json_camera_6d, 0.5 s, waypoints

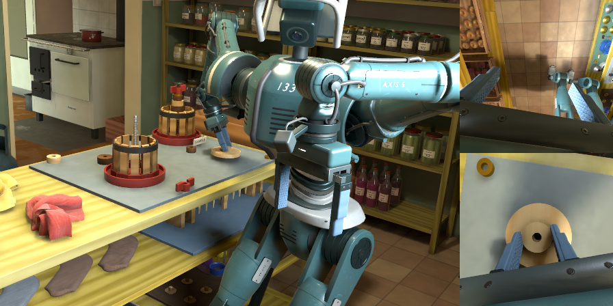R -12 -25 2072, 34 92 17, -25 26 -93, 44. L 121 94 893, -6 95 29, -61 -27 75, 110. Base. Camera 1446, 6 -95 -29
{"right": {"position": [-0.012, -0.025, 2.072], "rotation": [0.905, -0.279, -0.320, -0.249, 0.262, -0.932], "gripper": 0.044}, "left": {"position": [0.121, 0.094, 0.893], "rotation": [-0.791, 0.136, -0.597, -0.610, -0.266, 0.747], "gripper": 0.110}, "base": [0.000, 0.000, 0.000]}

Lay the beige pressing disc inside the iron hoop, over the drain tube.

{"right": {"position": [-0.137, -0.129, 2.024], "rotation": [0.910, -0.354, 0.216, 0.314, 0.248, -0.917], "gripper": 0.034}, "left": {"position": [0.120, 0.094, 0.893], "rotation": [-0.791, 0.137, -0.597, -0.610, -0.267, 0.747], "gripper": 0.110}, "base": [0.000, 0.000, 0.000]}
